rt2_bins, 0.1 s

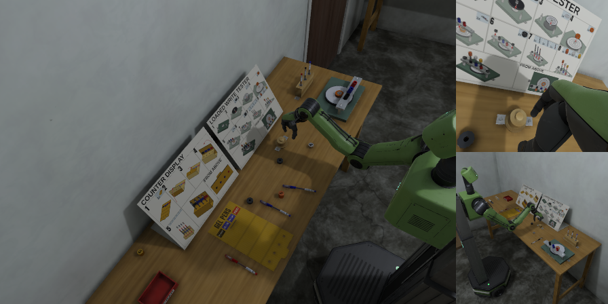R 617 -220 109, -10 13 -99, 91 -39 -14, 29, tips 15 16 125, 15 77 126, 6 44 74, -10 40 66. Base. Camera 176 646 1294, 42 -43 -80, -81 -58 -11

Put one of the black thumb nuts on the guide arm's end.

0 127 144 126 125 123 147 178 128 128 128 128 128 128 128 128 128 128 128 128 128 128 128
